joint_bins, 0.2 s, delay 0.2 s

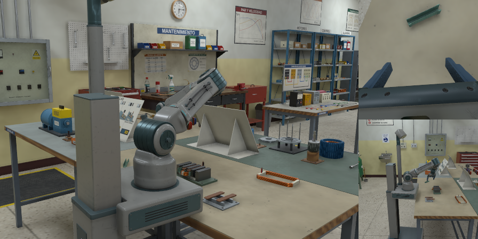R joints -10 62 64 101 -49 43 -36, 327 482 953, -23 30 -93, 81 58 -1, 110. Torso joints 596. Base. Camera -566 -989 1412, 58 79 -17, 81 -59 1

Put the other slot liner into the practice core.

105 142 130 98 130 144 106 254 128 128 128 128
